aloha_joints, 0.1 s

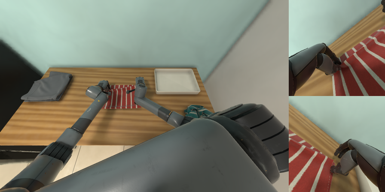R joints 8 14 -32 82 -38 -52 74, 614 -177 836, 32 -11 -94, 89 -31 34, 39, tips 17 19 123, 26 74 125, 6 75 124, -15 74 121. L joints 28 20 -44 70 8 -31 35, 679 74 828, 23 -9 -97, -91 34 -25, 0, tips 14 -37 123, 24 -49 125, 6 -49 125, -13 -48 121. Torso joints 746. Base. Head -22 58. Camera 114 -26 1486, 49 -20 -85, -38 -93 0
[0.496, 0.356, -0.775, 1.214, 0.136, -0.538, 0.612, 0.00, 0.014, -0.037, 0.123, 0.024, -0.049, 0.125, 0.006, -0.049, 0.125, -0.013, -0.048, 0.121, 0.142, 0.245, -0.555, 1.432, -0.664, -0.910, 1.288, 0.40, 0.017, 0.019, 0.123, 0.026, 0.074, 0.125, 0.006, 0.075, 0.124, -0.015, 0.074, 0.121, 0.746, 0.000, 0.000, 0.000, -0.385, 1.011]

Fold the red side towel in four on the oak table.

[0.504, 0.352, -0.775, 1.203, 0.139, -0.536, 0.611, 0.14, 0.017, -0.027, 0.123, 0.025, -0.068, 0.125, 0.006, -0.067, 0.125, -0.014, -0.066, 0.122, 0.142, 0.245, -0.555, 1.432, -0.664, -0.910, 1.288, 0.40, 0.017, 0.019, 0.123, 0.026, 0.074, 0.125, 0.006, 0.075, 0.124, -0.015, 0.075, 0.121, 0.746, 0.000, 0.000, 0.000, -0.383, 1.011]
